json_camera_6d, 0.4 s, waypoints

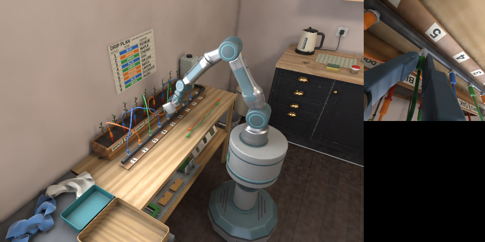R -90 -40 1603, -41 71 57, -11 59 -80, 12. Base. Camera 1001, -1 -80 -60
{"arm": {"position": [-0.090, -0.040, 1.603], "rotation": [0.904, 0.392, 0.169, -0.106, 0.589, -0.801], "gripper": 0.012}, "base": [0.000, 0.000, 0.000]}

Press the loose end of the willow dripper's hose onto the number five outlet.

{"arm": {"position": [-0.090, -0.033, 1.609], "rotation": [0.904, 0.392, 0.169, -0.106, 0.589, -0.801], "gripper": 0.000}, "base": [0.000, 0.000, 0.000]}
